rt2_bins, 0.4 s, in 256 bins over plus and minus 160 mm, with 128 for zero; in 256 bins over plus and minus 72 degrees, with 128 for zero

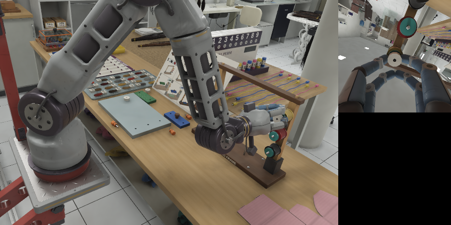R 803 -328 267, 100 -1 -3, 0 92 -40, 22, tips 19 -19 147, 18 19 147, -18 7 143, -18 -6 143. Base. Camera 119 -678 648, 54 67 -51, 81 -59 8

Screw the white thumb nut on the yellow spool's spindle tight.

0 128 117 127 209 129 126 241 128 128 128 128 128 128 128 128 128 128 128 128 128 128 128
